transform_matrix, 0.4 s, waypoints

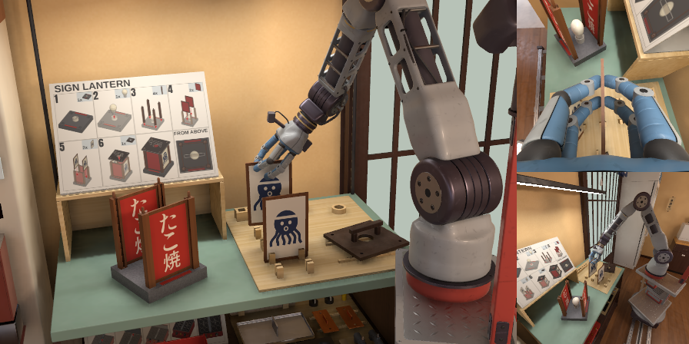R 684 -360 1043, 65 16 -74, 33 -94 9, 0, tips 18 -7 146, 18 7 146, -18 7 146, -18 -7 146. Base. Camera 372 1147 1621, 20 -91 -36, -98 -20 -3
matrix: 0.686 0.330 0.648 0.684 0.303 -0.940 0.158 -0.360 0.661 0.088 -0.745 1.043; gripper: 0.000; thumb: 0.018 -0.007 0.146; index: 0.018 0.007 0.146; middle: -0.018 0.007 0.146; ring: -0.018 -0.007 0.146
base: 0.000 0.000 0.000

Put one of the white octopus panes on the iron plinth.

matrix: 0.714 -0.022 0.700 0.779 0.168 -0.965 -0.202 -0.305 0.680 0.261 -0.685 1.145; thumb: 0.018 0.008 0.139; index: 0.018 -0.013 0.135; middle: -0.018 -0.015 0.134; ring: -0.018 0.015 0.134
